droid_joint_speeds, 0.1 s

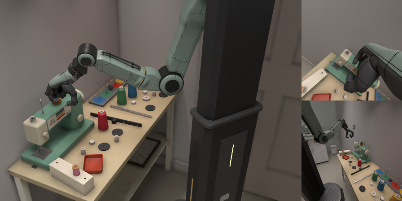R joints -70 10 109 -16 -86 25, 299 499 327, -1 0 -100, 74 67 0, 23, tips 22 27 129, 22 85 130, 8 52 90, -13 48 80. Torso joints 841. Base. Camera -918 764 1102, 74 -41 -54, -48 -88 0

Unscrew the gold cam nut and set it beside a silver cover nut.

[0.12, 0.29, -0.26, -0.48, -0.34, 0.75, 0.80, 0.000, 0.000, 0.000, 0.005, -0.012, 0.002, 0.000, 0.000, 0.000, 0.000, 0.000, 0.000, 0.000, 0.000, 0.000, 0.00]
